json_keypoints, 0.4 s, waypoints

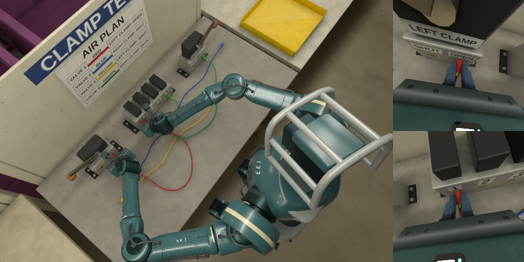R 621 90 58, 62 1 -79, 1 -100 0, 14. L 619 293 58, 65 1 -76, 1 -100 0, 14. Base. Camera 145 322 1213, 22 -27 -94, -79 -62 -1
{"right": {"points": [546.3, 88.8, 152.3, 620.4, 106.6, 58.1, 620.7, 72.5, 58.1]}, "left": {"points": [541.2, 292.7, 149.1, 619.3, 276.4, 57.9, 619.0, 310.4, 57.8]}, "base": [0.0, 0.0, 0.000]}

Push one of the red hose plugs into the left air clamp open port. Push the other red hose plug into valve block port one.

{"right": {"points": [543.5, 89.0, 153.3, 617.5, 116.5, 59.1, 618.0, 63.2, 59.0]}, "left": {"points": [538.5, 292.9, 150.3, 616.5, 266.6, 58.8, 615.9, 320.9, 58.9]}, "base": [-0.1, 0.0, 0.000]}
